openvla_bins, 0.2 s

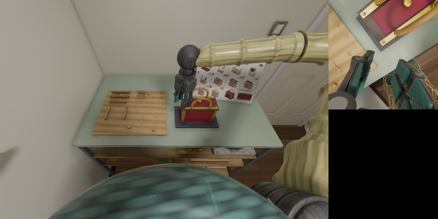R 91 -42 666, 0 63 77, 61 61 -50, 44. Base. Head -10 51. Camera 727, 0 -63 -78

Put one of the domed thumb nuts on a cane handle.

86 149 135 129 89 80 101 128 128 128 128 128
